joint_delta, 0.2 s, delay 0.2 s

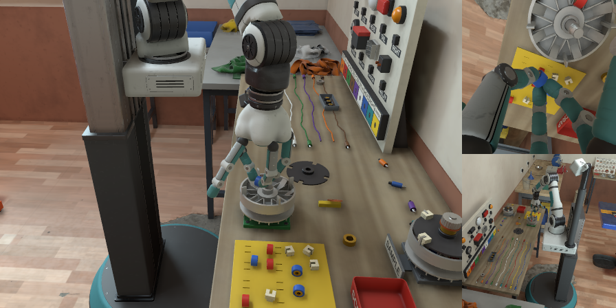R joints 62 27 106 -2 47 -24, 296 -464 145, -2 -2 -100, 80 -59 -1, 11, tips 0 -13 147, 102 -33 137, 8 11 147, -7 11 147, -103 -34 137. Torso joints 729. Base. Camera 235 -1089 565, 1 86 -51, 100 -1 0

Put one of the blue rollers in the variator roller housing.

R477515573494417675489t500505498i500500500m498497499r502497499l500500500
